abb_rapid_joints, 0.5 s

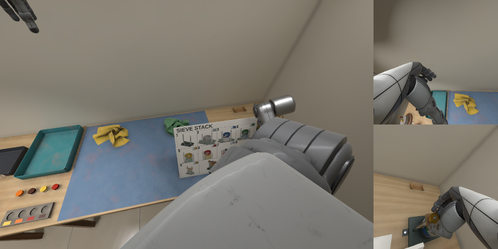R joints -25 21 45 121 13 -85 35, 191 -711 183, -2 0 -100, 34 -94 -1, 29, tips 15 28 134, 25 73 135, 6 73 135, -12 74 132. L joints 107 29 -61 83 71 -98 73, 693 -61 669, 0 0 -100, -100 0 0, 104, tips 9 10 133, 25 -112 135, 6 -113 135, -11 -113 131. Torso joints 891. Base. Head -43 52. Camera 111 -55 782, 45 -43 -79, -69 -73 0
T_ROB_R: MoveAbsJ [-24.9,21.0,45.3,121.1,13.3,-84.6,34.6], vmax, fine, tool0;
T_ROB_R: g_MoveTo 29.4;
T_ROB_R: Set_thumb [14.9,27.8,133.7];
T_ROB_R: Set_index [25.4,73.5,135.3];
T_ROB_R: Set_middle [6.4,73.1,135.0];
T_ROB_R: Set_ring [-11.7,73.9,131.8];
T_ROB_L: MoveAbsJ [106.5,29.3,-61.1,83.3,71.1,-97.5,73.4], vmax, fine, tool0;
T_ROB_L: g_MoveTo 103.7;
T_ROB_L: Set_thumb [8.8,9.9,133.1];
T_ROB_L: Set_index [24.9,-112.4,134.9];
T_ROB_L: Set_middle [6.5,-112.6,135.3];
T_ROB_L: Set_ring [-11.3,-113.2,131.3];
Set_torso [890.6];
Set_base [0.0,0.0,0.0];
Set_head [-43.4,51.6];

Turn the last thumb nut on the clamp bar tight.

T_ROB_R: MoveAbsJ [-41.9,37.0,47.5,112.3,68.9,-65.3,-21.0], vmax, fine, tool0;
T_ROB_R: g_MoveTo 29.9;
T_ROB_R: Set_thumb [15.3,27.5,133.7];
T_ROB_R: Set_index [25.4,73.3,135.2];
T_ROB_R: Set_middle [6.4,73.7,134.9];
T_ROB_R: Set_ring [-11.7,74.6,131.8];
T_ROB_L: MoveAbsJ [106.5,29.2,-61.2,83.0,71.0,-97.4,73.2], vmax, fine, tool0;
